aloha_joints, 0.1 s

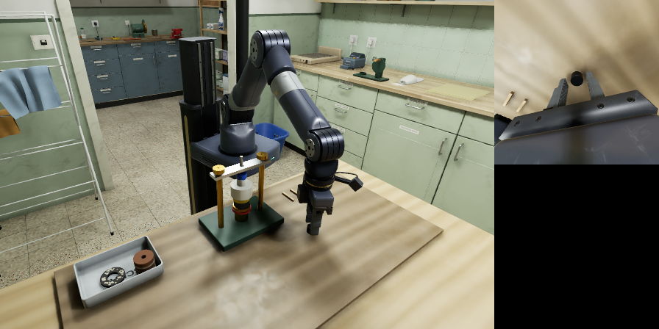R joints 26 52 62 0 67 109, 567 -246 856, 0 0 -100, 71 -70 0, 38. Torso joints 436. Base. Camera 849 -804 1360, -59 65 -48, 73 68 1
[0.452, 0.900, 1.077, -0.001, 1.167, 1.895, 0.34, 0.436, 0.000, 0.000, 0.000]

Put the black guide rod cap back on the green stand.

[0.452, 0.912, 1.084, -0.001, 1.147, 1.894, 0.34, 0.436, 0.000, 0.000, 0.000]
